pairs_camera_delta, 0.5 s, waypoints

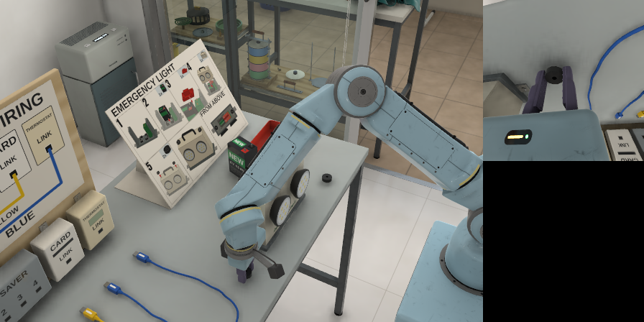R 4 253 1113, 4 78 63, -46 57 -68, 26. Camera 928, -4 -77 -64

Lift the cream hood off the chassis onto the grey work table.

position x=+0 y=+8 z=+7 rotation rx=+0.3 ry=+0.0 rz=-0.1 grip=+15
